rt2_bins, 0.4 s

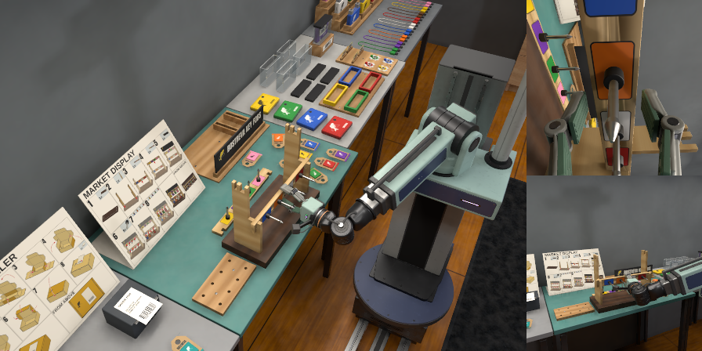R 423 -401 950, -21 -98 1, 0 1 100, 55. Base. Camera 1497 107 2148, -64 -35 -68, -48 87 0

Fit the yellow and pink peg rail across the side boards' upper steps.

0 129 140 128 128 128 128 111 128 128 128
